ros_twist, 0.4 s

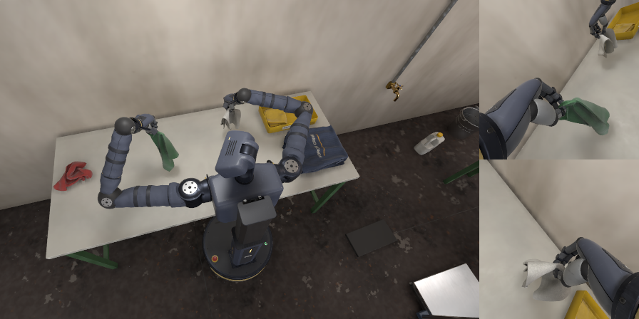R 559 -74 1069, -1 0 -100, 94 35 -1, 4, tips 13 39 123, 21 57 125, 5 59 125, -13 53 121, -28 56 109. L 405 339 1205, 8 -4 -100, -88 46 -9, 0, tips 19 -42 122, 21 -59 126, 4 -55 124, -13 -52 122, -27 -55 109. Base. Camera -368 184 2170, 47 -18 -87, -28 -96 5

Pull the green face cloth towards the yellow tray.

right_twist: {linear: {x: 0.055, y: -0.055, z: 0.024}, angular: {x: -0.01, y: -0.02, z: -0.58}}
right_gripper: {position: 0.000}
right_thumb: {thumb_x: 0.000, thumb_y: 0.000, thumb_z: 0.000}
right_index: {index_x: 0.000, index_y: 0.000, index_z: 0.000}
right_middle: {middle_x: 0.000, middle_y: 0.000, middle_z: 0.000}
right_ring: {ring_x: 0.000, ring_y: 0.000, ring_z: 0.000}
right_little: {little_x: 0.000, little_y: 0.000, little_z: 0.000}
left_twist: {linear: {x: -0.042, y: -0.061, z: -0.015}, angular: {x: 0.02, y: -0.01, z: -0.41}}
left_gripper: {position: 0.000}
left_thumb: {thumb_x: 0.000, thumb_y: 0.000, thumb_z: 0.000}
left_index: {index_x: 0.000, index_y: 0.000, index_z: 0.000}
left_middle: {middle_x: 0.000, middle_y: 0.000, middle_z: 0.000}
left_ring: {ring_x: 0.000, ring_y: 0.000, ring_z: 0.000}
left_little: {little_x: 0.000, little_y: 0.000, little_z: 0.000}
cmd_vel: {linear: {x: 0.000, y: 0.000}, angular: {z: 0.000}}
